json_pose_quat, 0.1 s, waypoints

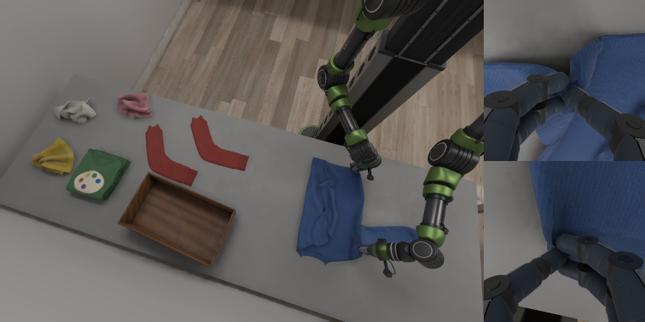R 297 25 828, -1 7 -100, 39 -92 -6, 0, tips 0 -7 144, 12 2 146, -12 0 145. L 637 119 855, 0 1 -100, 31 -95 0, 0, tips 0 7 145, 12 -5 147, -12 -5 147. Base. Camera 796 -367 1835, -32 -12 -94, -37 93 1
{"right": {"position": [0.297, 0.025, 0.828], "rotation": [0.034, -0.980, -0.198, -0.003], "gripper": 0.000, "thumb": [0.000, -0.007, 0.144], "index": [0.012, 0.002, 0.146], "middle": [-0.012, 0.000, 0.145]}, "left": {"position": [0.637, 0.119, 0.855], "rotation": [0.003, -0.988, -0.157, -0.001], "gripper": 0.000, "thumb": [0.000, 0.007, 0.145], "index": [0.012, -0.005, 0.147], "middle": [-0.012, -0.005, 0.147]}, "base": [0.000, 0.000, 0.000]}

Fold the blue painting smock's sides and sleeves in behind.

{"right": {"position": [0.297, 0.023, 0.829], "rotation": [0.046, -0.983, -0.178, -0.006], "gripper": 0.001, "thumb": [0.000, 0.016, 0.130], "index": [0.012, -0.018, 0.135], "middle": [-0.012, -0.016, 0.135]}, "left": {"position": [0.638, 0.110, 0.860], "rotation": [-0.001, -0.989, -0.148, -0.002], "thumb": [0.000, -0.020, 0.129], "index": [0.012, 0.017, 0.135], "middle": [-0.012, 0.016, 0.136]}}
